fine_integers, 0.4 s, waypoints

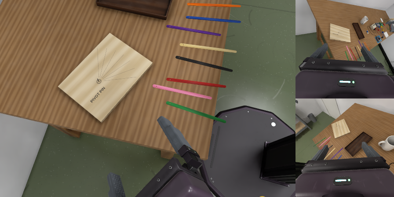R 487 -392 296, 40 70 -59, 79 -59 -16, 110. L 429 214 320, 52 -60 -60, -45 -80 40, 110. Camera 388 246 693, 14 -30 -94, -96 -28 -5
48718,-39231,29650,-21893,-9977,-9981,11000,42908,21398,32046,23627,-3922,9171,11000

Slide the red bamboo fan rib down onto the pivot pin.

48733,-39277,32859,-21893,-9984,-9981,11000,42904,21390,32010,23628,-3908,9176,11000
